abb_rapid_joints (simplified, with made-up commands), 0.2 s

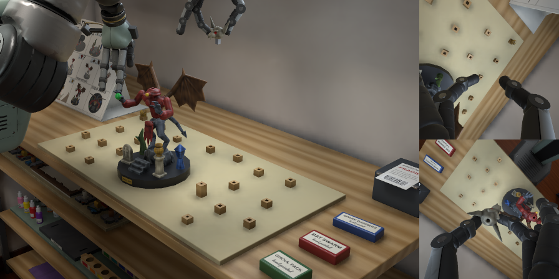R joints 144 -3 -146 70 -83 70 -8, 557 -146 390, -11 -13 -99, -74 67 0, 22, tips 0 -20 144, 23 78 145, 0 19 146, -23 82 143. L joints 137 25 -129 117 -69 11 24, 541 198 232, 31 21 -93, 79 49 38, 31, tips 0 25 145, 23 -103 129, 0 -23 147, -23 -103 129. Torso joints 712. Base. Camera -264 -1044 638, 61 69 -39, 75 -66 0
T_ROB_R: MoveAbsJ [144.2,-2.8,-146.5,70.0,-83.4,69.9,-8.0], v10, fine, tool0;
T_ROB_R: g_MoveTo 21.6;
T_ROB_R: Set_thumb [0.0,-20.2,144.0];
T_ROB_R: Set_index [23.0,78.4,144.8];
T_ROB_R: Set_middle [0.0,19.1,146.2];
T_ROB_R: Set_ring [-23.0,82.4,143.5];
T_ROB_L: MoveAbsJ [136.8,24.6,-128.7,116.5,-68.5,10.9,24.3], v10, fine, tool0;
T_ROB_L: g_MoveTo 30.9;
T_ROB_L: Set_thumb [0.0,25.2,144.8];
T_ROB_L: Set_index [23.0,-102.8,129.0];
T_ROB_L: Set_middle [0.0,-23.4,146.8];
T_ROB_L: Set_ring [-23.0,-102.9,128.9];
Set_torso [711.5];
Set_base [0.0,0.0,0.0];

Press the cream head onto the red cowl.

T_ROB_R: MoveAbsJ [145.0,0.8,-140.7,76.3,-80.8,65.4,-0.1], v150, fine, tool0;
T_ROB_R: g_MoveTo 6.8;
T_ROB_R: Set_thumb [0.0,10.2,128.0];
T_ROB_R: Set_index [23.0,79.0,145.0];
T_ROB_R: Set_middle [0.0,-27.9,115.0];
T_ROB_R: Set_ring [-23.0,82.1,143.6];
T_ROB_L: MoveAbsJ [136.8,24.6,-128.7,116.6,-68.5,10.9,24.4], v10, fine, tool0;
T_ROB_L: g_MoveTo 30.8;
T_ROB_L: Set_thumb [0.0,24.9,144.6];
T_ROB_L: Set_index [23.0,-102.8,128.8];
T_ROB_L: Set_middle [0.0,-23.5,146.7];
T_ROB_L: Set_ring [-23.0,-103.1,129.3];
Set_base [0.1,0.0,0.0];
